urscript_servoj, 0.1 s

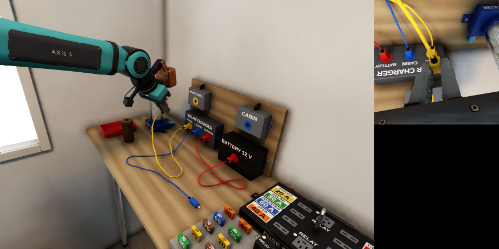R joints -32 -12 114 3 41 -5, 569 325 154, 48 34 -81, -57 82 0, 13. Camera 441 -390 436, 26 86 -43, 96 -27 3
servoj([-0.5565, -0.2008, 1.9922, 0.0532, 0.7204, -0.0813])
rq_move(226)

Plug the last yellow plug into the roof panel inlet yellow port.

servoj([-0.5677, -0.1076, 1.8780, -0.1285, 0.7406, 0.2058])
rq_move(255)
